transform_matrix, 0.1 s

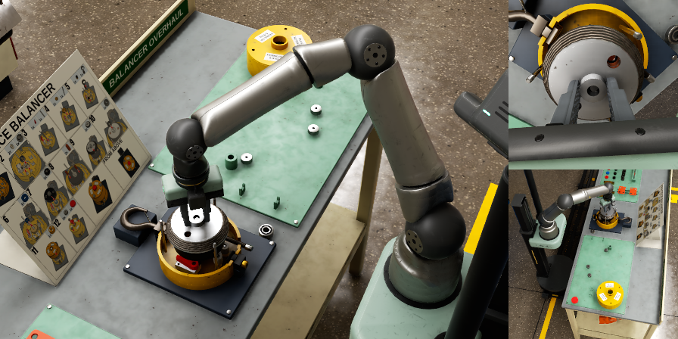R 487 163 1068, 0 0 -100, -76 -65 0, 30. Camera -28 951 2236, 29 -60 -74, -91 -42 -1
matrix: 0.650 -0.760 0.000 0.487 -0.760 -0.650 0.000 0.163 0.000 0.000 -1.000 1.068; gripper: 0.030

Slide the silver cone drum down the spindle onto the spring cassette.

matrix: 0.650 -0.760 -0.001 0.487 -0.760 -0.650 0.001 0.164 -0.001 0.000 -1.000 1.060; gripper: 0.000
